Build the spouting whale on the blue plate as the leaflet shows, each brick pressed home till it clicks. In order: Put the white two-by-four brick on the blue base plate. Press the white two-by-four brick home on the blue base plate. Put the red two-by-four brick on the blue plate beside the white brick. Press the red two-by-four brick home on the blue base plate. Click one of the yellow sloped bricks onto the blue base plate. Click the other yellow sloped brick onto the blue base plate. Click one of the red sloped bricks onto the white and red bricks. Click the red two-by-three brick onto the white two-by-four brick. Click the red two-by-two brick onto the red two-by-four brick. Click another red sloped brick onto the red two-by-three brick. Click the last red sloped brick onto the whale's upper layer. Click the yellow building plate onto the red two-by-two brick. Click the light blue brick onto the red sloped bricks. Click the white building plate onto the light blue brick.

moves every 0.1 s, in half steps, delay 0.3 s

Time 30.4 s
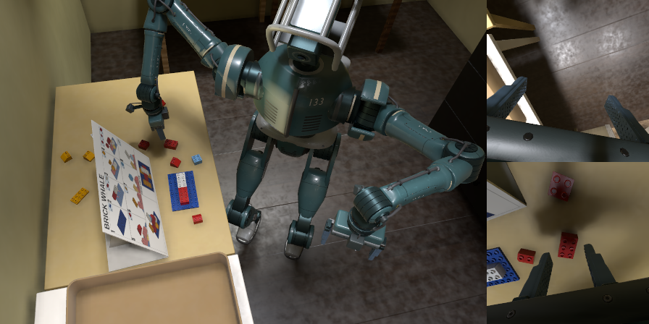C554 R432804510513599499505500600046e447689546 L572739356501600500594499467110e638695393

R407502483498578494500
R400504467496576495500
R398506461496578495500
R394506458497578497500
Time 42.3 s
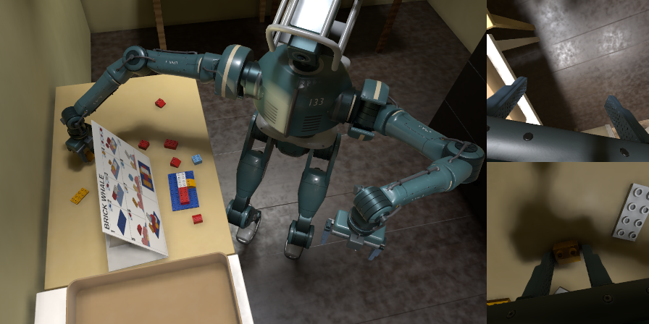C554 R365822486499600500546501589031e423728516 L572739356501600500594499467110e638694393

hold
R503484501500498500500
R506458504500492500500
R514448516500472500500
R529462528500446500500
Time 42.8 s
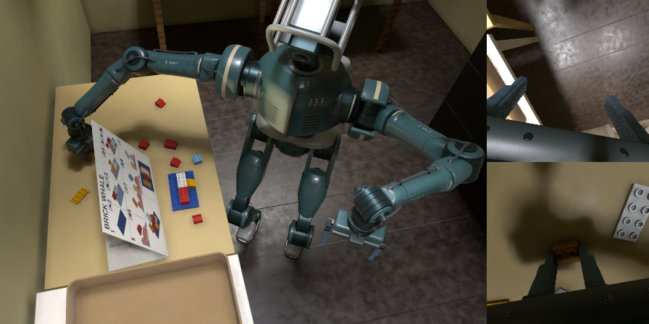C554 R365821486499600500545500589031e423728516 L572739356501600500594499467110e638694393

R540482537500428500500
R544490542499422498500
R544492542501422497500e520464540
R544492542502422499500e523468541
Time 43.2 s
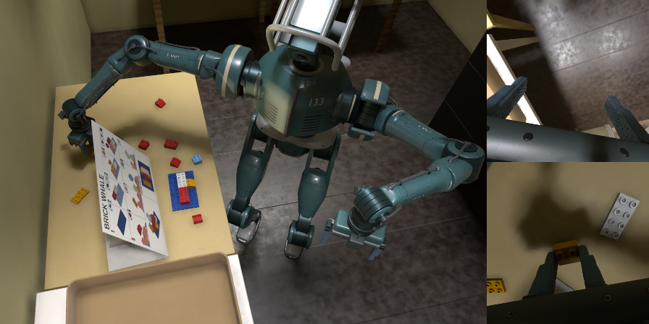C554 R371813491499600500513500599031e425718525 L572739356501600500594499467110e638694393

R544494540500420500500
R544494542499420498500
R544492542499422498500
R544492542500422500500
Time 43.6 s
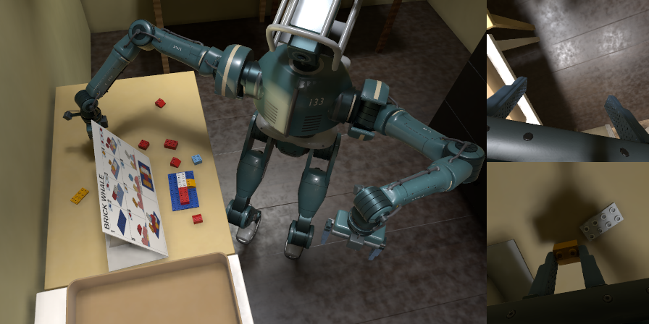C554 R379811499499600500464500593031e430710533 L572739356501600500594499467110e638694393

R545492539502422499500
R545492539502420499500e531480536
R544492542499420498500
R544492542499422498500
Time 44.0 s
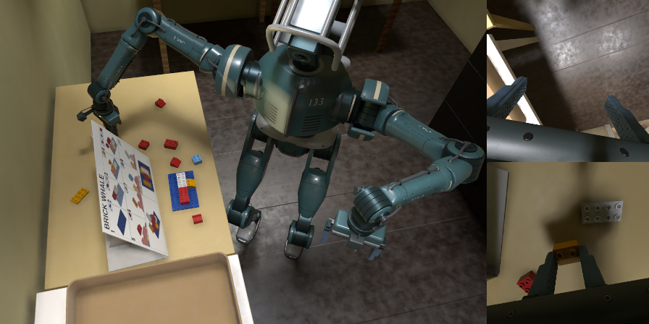C554 R390809509500600500415500553031e435704539 L572739356501600500594499467110e638694393

R544492540502422499500
R543494534502422499500
R545494520499420498500e531488527
R545492501499420498500e527492522
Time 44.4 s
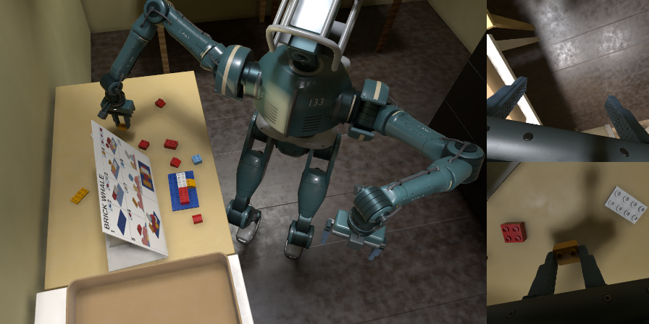C554 R398808516500600499400500505031e442699547 L572739356501600500594499467110e638695393

R545492476502422499500e514492510
R547492452502422499500e501492497
R546492431500422500500e490498489
R545494417500422500500e481504483
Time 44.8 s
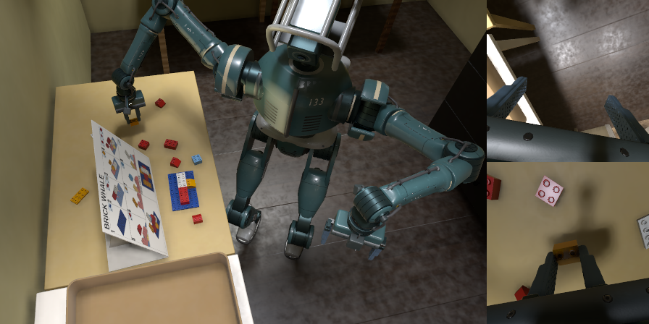C554 R407806519500600499414500450031e448697551 L572739356501600500594499467110e637695393

R546494408500422500500e474512479
R546492408500424500500
R541492418500434500500
R533496436500448500500
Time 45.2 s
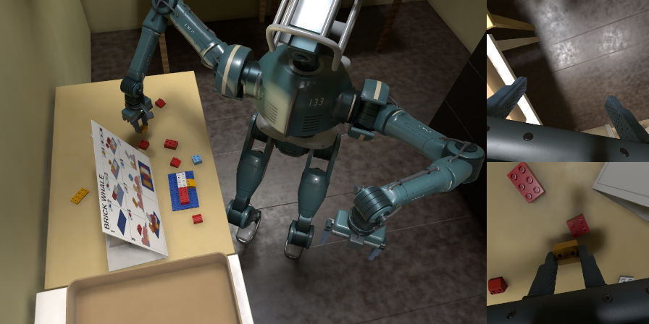C554 R419805501500600500462500408031e444698548 L572739356501600500594499467110e638695393

R520498459499466498500
hold
R503500497
R500500500
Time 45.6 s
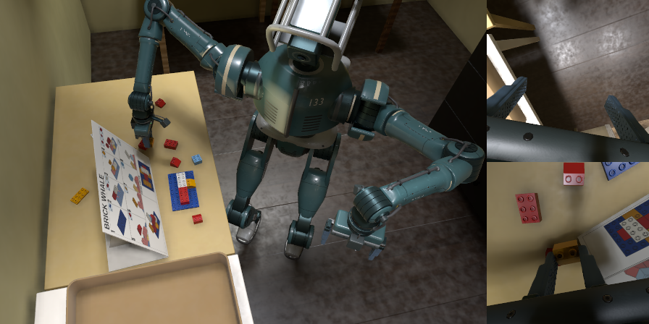C554 R426804488500600501500501400031e439701543 L572739356501600500594499467110e638694393

hold
B500502501
B500507506
B500514513
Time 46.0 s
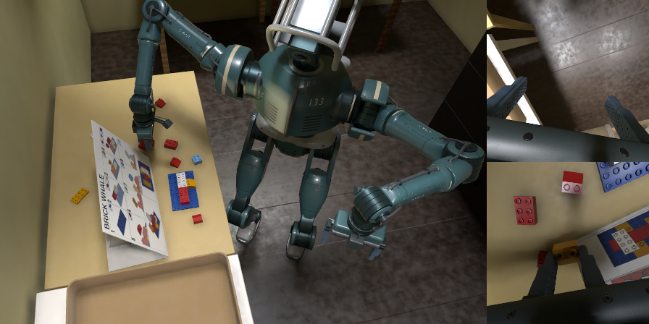C554 R426804487501600500501500400031e439701543 L572739356501600500594499467110e638694393

R502498499501500502500 B499522519
B499528524
B499532527
B500534529
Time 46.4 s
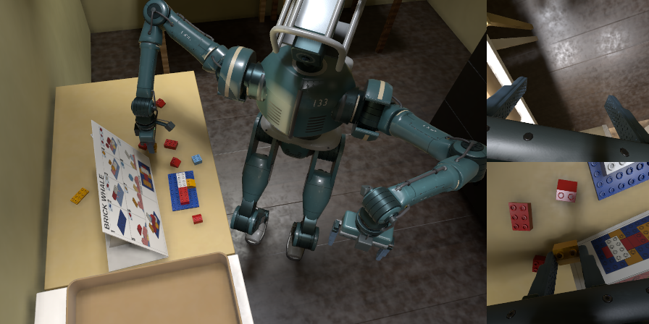C554 R431804481500600500504500400031e442701537 L581739355501600500595499470110e646694394

B499534529
B499531528
B499527524
B500522519
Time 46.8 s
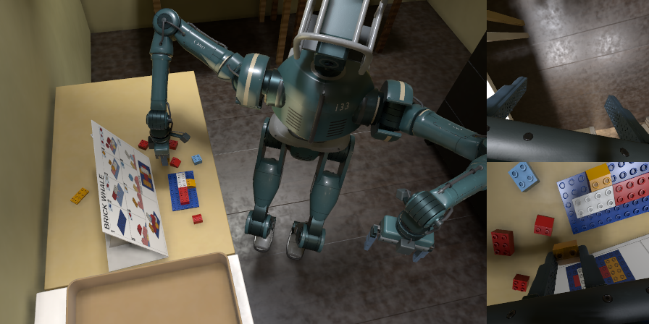C554 R447803465500600501514501401031e452701523 L609739353501600500598499479110e667694397

B500515513
B500507507
hold
hold
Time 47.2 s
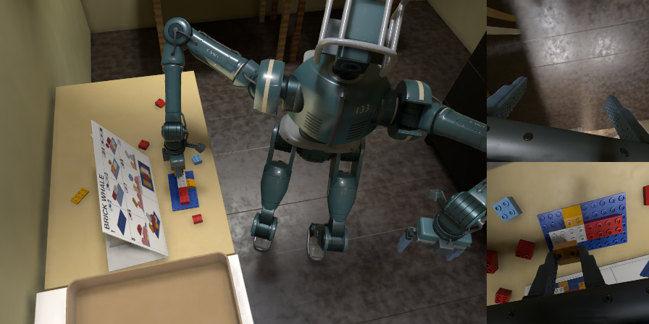C554 R457803457500600501519501402031e459701514 L624739353500600500599500484110e681695401

hold
hold
R492488496
R480486492
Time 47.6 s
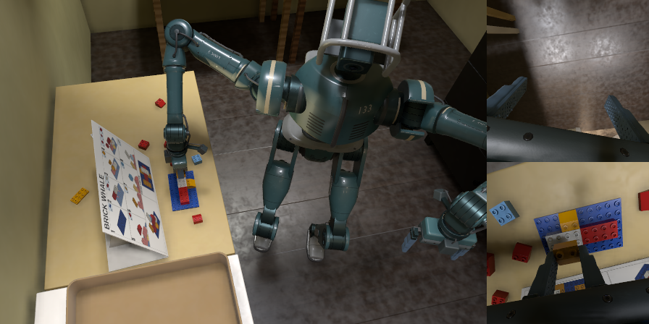C554 R456804457500600500519500402031e459701514 L623739353501600500599499484110e682695401

R463522485
R453564480
R465576485
R483560493
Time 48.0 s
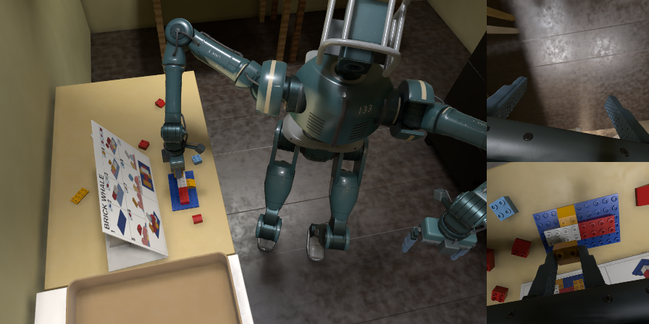C554 R452804455500600500519500402031e458702513 L624739353501600500599499484110e682694401

R496532499
R500512500
hold
hold
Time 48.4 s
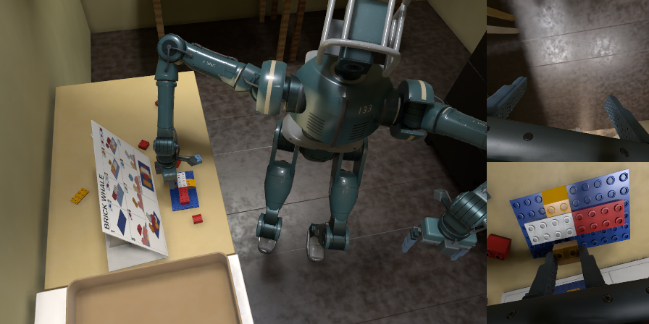C554 R448816453500600501519501402031e454708505 L623739353501600500599499484110e682694401

R506506498500498500500
R509512497498498501500
R508514499
R503510501
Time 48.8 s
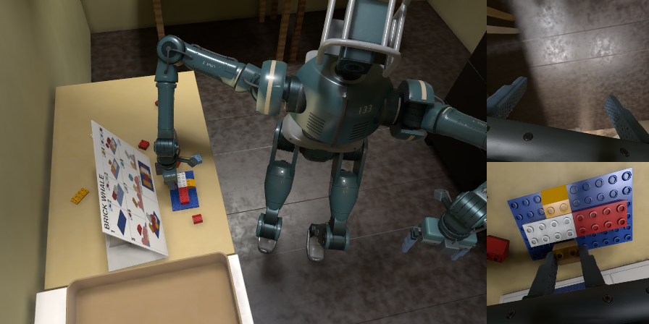C554 R448817453500600500520500402031e453709505 L623739353501600500599499484110e682694401

R501506502
R501504502
R500504500
R501504497
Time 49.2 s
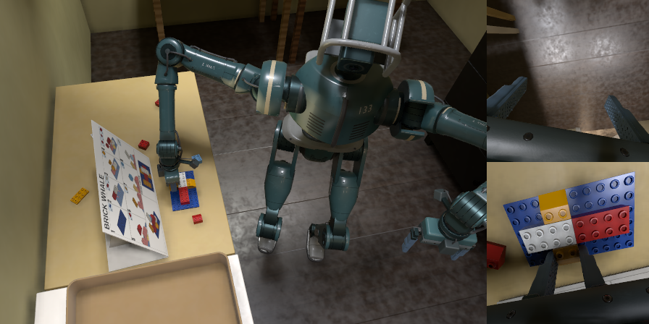C554 R449819453499600500520500402031e453709504 L623739353501600500599499484110e682694401

R499508498
R500514500
R500520500
R500526500
hold
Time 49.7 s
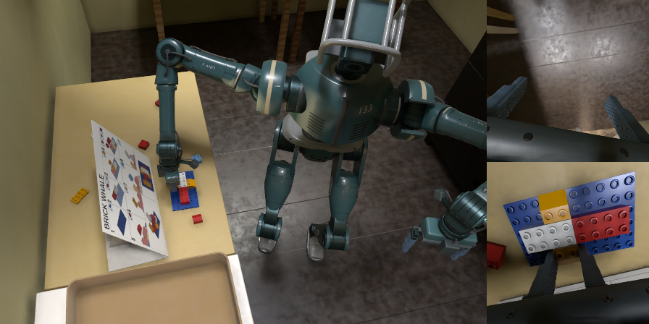C554 R449819453499600500519500402031e453710504 L624739353501600500599499484110e682694401

hold
hold
R500508500
R500502500
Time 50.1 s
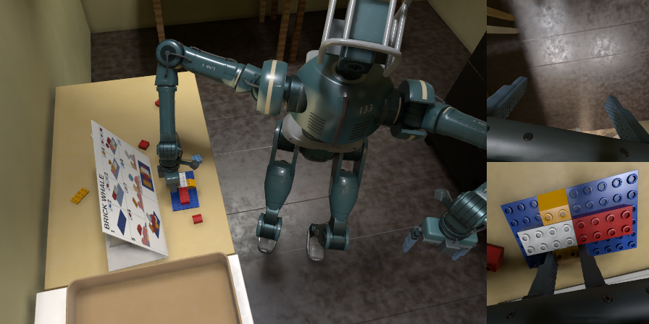C554 R449820453499600500519500402031e452710503 L624739353501600500599499484110e682694401

R500500500
R500500500500498500515
hold
hold
hold
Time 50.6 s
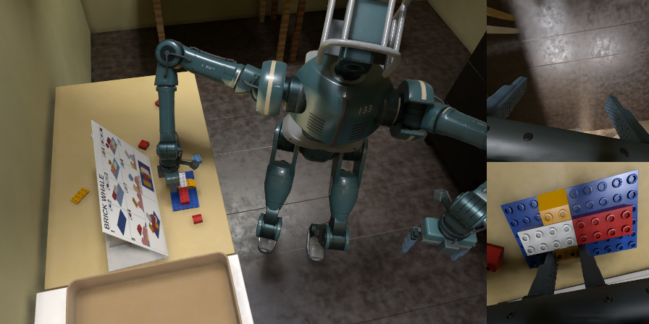C554 R449820453499600500520500402036e453710503 L623739353501600500599499484110e682695401

R500494500
R501474502502502499500
R500454513502508499500e516478533
R499458547500524500500
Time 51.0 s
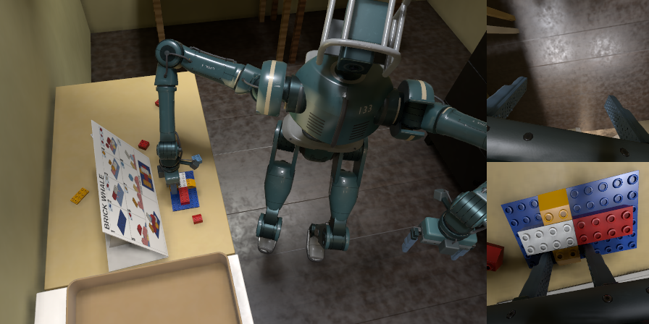C554 R449820453499600500520500402046e453710503 L623739353501600500599499484110e682694401

R499474583500542500500
R498494604500554500500
R497504607500556500500
R499508589500546500500e529474534
